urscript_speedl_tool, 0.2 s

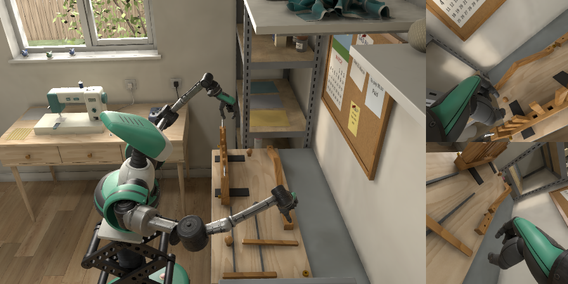R 268 1017 1090, 35 94 0, 1 -1 100, 22, tips 15 21 124, 15 73 126, 6 43 74, -10 40 66, -21 39 60. L 53 877 1676, -1 100 0, -100 -1 1, 16, tips 15 -25 125, 16 -69 125, 6 -43 74, -10 -40 66, -21 -39 60. Base. Camera 1185, -2 52 85, 100 3 0

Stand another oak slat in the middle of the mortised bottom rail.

speedl(in_tool([0.008, -0.031, 0.237, 0.02, 0.23, 0.04]), a=5) # right
rq_move(196) # right
set_thumb([0.000, 0.000, 0.000]) # right
set_index([0.000, 0.000, 0.000]) # right
set_middle([0.000, 0.000, 0.000]) # right
set_ring([0.000, 0.000, 0.000]) # right
set_little([0.000, 0.000, 0.000]) # right
speedl(in_tool([0.000, 0.000, 0.000, 0.00, 0.00, 0.00]), a=5) # left
rq_move(213) # left
set_thumb([0.000, 0.000, 0.000]) # left
set_index([0.000, 0.000, 0.000]) # left
set_middle([0.000, 0.000, 0.000]) # left
set_ring([0.000, 0.000, 0.000]) # left
set_little([0.000, 0.000, 0.000]) # left
set_base([0.000, 0.000, 0.00])
